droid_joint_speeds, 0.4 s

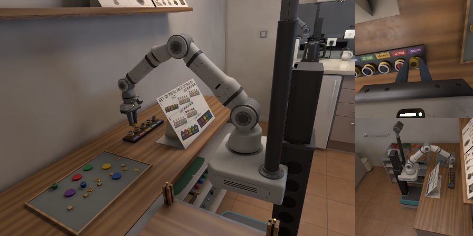R joints -4 39 86 0 55 10, 665 42 114, 0 0 -100, 11 99 0, 24. Torso joints 484. Base. Camera -135 900 625, 47 -79 -40, -87 -48 -8

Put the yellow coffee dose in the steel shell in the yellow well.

[0.33, 0.15, -0.24, 0.01, 0.09, -0.32, 0.83, 0.000, 0.000, 0.000, 0.000]
